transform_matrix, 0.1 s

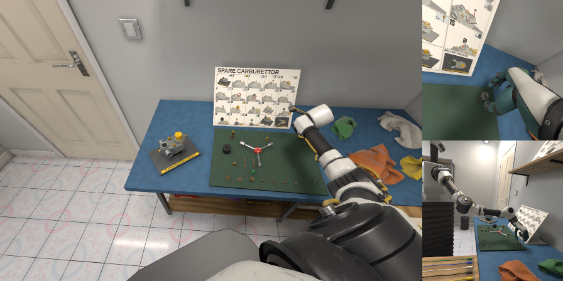R 406 -709 68, 3 -4 -100, 50 -86 5, 35, tips 15 22 125, 24 72 126, 6 72 125, -10 40 66, -21 40 59. Base. Head -26 49. Camera 67 -40 694, 58 -28 -76, -43 -90 0
matrix: 0.863 0.504 0.029 0.406 0.505 -0.862 -0.045 -0.709 0.002 0.053 -0.999 0.068; gripper: 0.035; thumb: 0.015 0.022 0.125; index: 0.024 0.072 0.126; middle: 0.006 0.072 0.125; ring: -0.010 0.040 0.066; little: -0.021 0.040 0.059
base: 0.000 0.000 0.000
head: -0.448 0.851

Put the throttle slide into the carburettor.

matrix: 0.863 0.504 0.028 0.406 0.505 -0.862 -0.044 -0.709 0.002 0.052 -0.999 0.064
head: -0.446 0.851
